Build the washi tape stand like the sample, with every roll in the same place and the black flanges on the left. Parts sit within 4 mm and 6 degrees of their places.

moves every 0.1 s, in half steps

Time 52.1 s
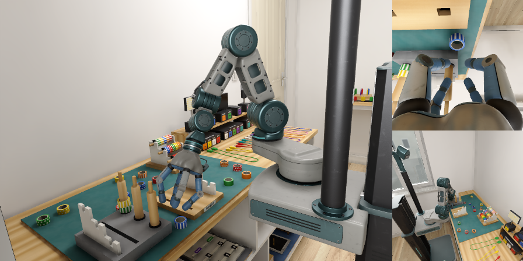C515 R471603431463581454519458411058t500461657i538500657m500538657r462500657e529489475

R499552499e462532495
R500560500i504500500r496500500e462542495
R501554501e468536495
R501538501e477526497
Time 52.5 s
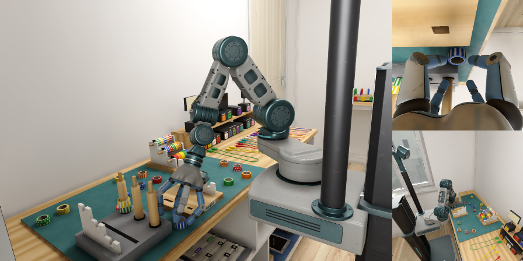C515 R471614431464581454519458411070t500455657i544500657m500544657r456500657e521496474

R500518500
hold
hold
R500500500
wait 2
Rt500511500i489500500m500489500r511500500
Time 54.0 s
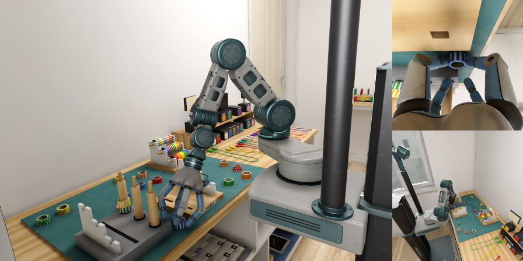C515 R471616431463581454519458411056t500461657i540500657m500535657r466500657e520498474

Rt500508498i487500497m500489497r511500497
R501492501t500508498i488500497m500491498
R503476500t500508498i488500497r505500499
R500450500i489500497m500498499r504500498
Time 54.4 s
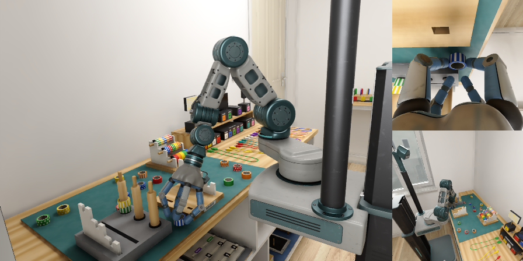C515 R471612431463581454519458411042t500463657i536500657m500524654r476500654e522496474

R499426499500498500500t500507498r502500499
R496408501
R491398503
R477398505
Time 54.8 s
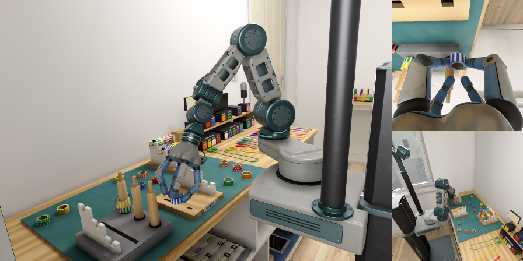C515 R470593431463581454520458411041t500463657i536500657m500524653r477500653e537488478

R462402509500498500500
R445410511
R432420515
R420432518
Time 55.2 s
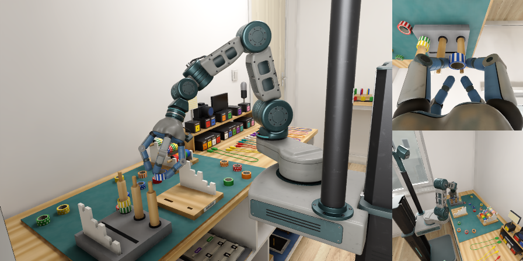C515 R458574434464581454520458411041t500463657i536500657m500524653r477500653e541486480

R412444521
R405458522
R400472523
R403486523
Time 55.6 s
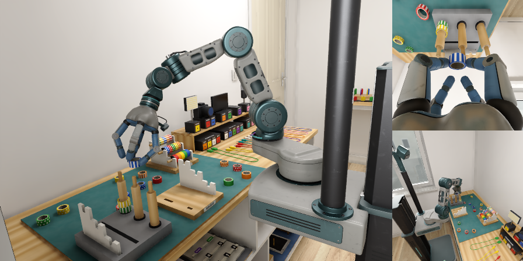C515 R437566439465581454520458411041t500463657i536500657m500524653r477500653e528489480

R413496522
R437506516
R466516508500498503500
R486518502
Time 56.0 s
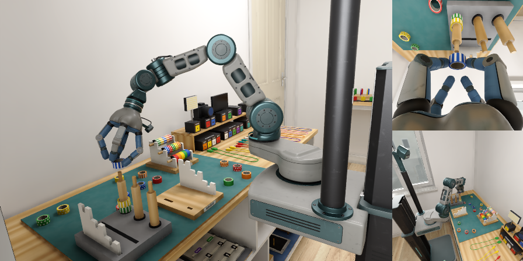C515 R426568442465581453522458412041t500463657i536500657m500524653r477500653e515494480

hold
R500502500500502500500
hold
hold
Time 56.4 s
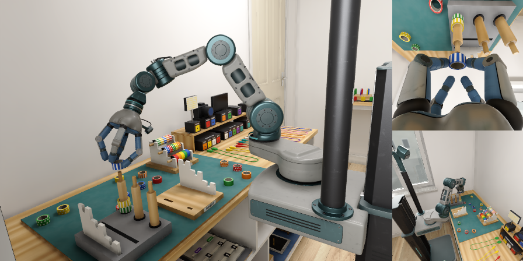C515 R426569442464581453521458412041t500463657i536500657m500524653r477500653e515494480

hold
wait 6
R503522500
R503544500
R500556500
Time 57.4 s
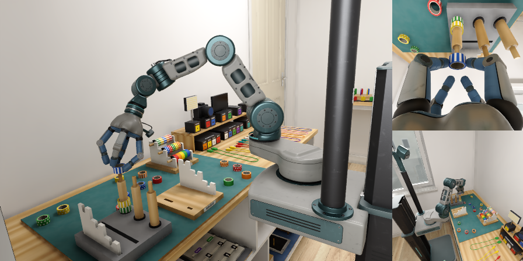C515 R426573442464581454521458411041t500463657i536500657m500524653r477500653e514495480

R500558500
R500556500
R500554500
R500550500
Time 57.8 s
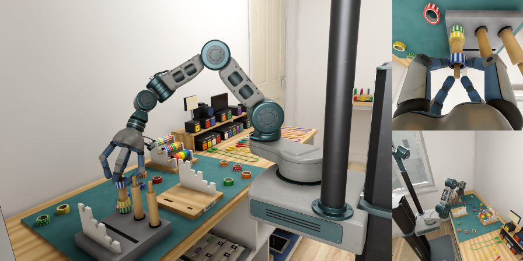C515 R426585442464581453521458412041t500463657i536500657m500524653r477500653e510498480

R501550501
R501546501
R500540500
R500524500
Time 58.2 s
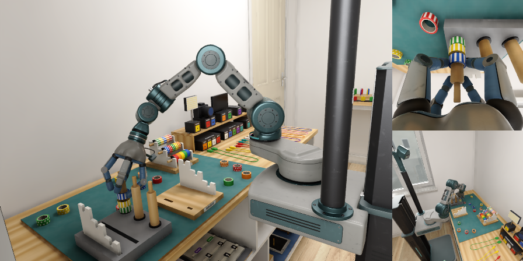C515 R426595442464581453521458412041t500463657i536500657m500524653r477500653e506501480

hold
Ri489499497
Ri489499497
Ri489499496
